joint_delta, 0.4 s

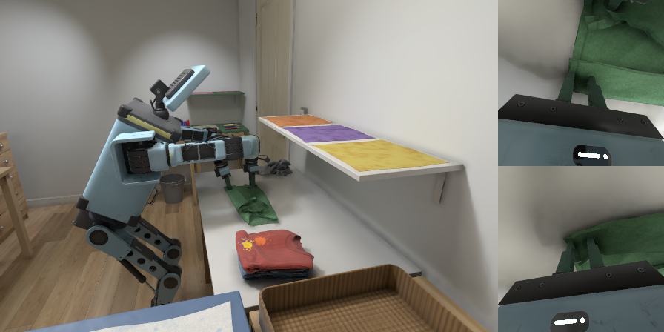R joints 122 0 -106 69 -83 75 65, 549 47 17, 2 1 -100, 5 -100 -1, 24. L joints 107 22 -90 120 62 -95 100, 426 44 19, 26 2 -96, 5 -100 0, 25. Torso joints 361. Base. Camera 244 -1307 598, 20 92 -33, 98 -21 -1

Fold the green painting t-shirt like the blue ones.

R499508498508497496499493 L497493501491501502498492 B500500500
